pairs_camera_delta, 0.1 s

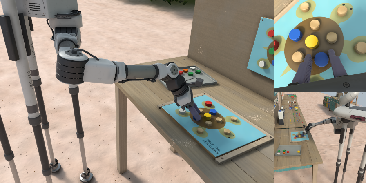R 247 93 942, 58 75 31, -16 48 -86, 36. Base. Camera 570, 3 -87 -49

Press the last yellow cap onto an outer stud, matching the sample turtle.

position x=-5 y=-33 z=+3 rotation rx=+0.0 ry=-0.9 rz=-0.5
